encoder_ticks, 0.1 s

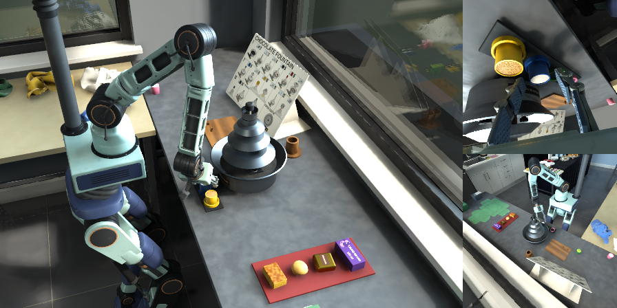R joints 26 46 -26 141 -97 -55 -8, 299 -76 822, 33 52 -79, -84 54 1, 62. Torso joints 372. Base. Camera -76 -1336 1971, 28 74 -62, 94 -35 0
2345,2567,1756,3652,946,1419,1952,62,372,0,0,2048

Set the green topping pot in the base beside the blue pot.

2342,2503,1710,3659,859,1410,2007,62,372,0,0,2048
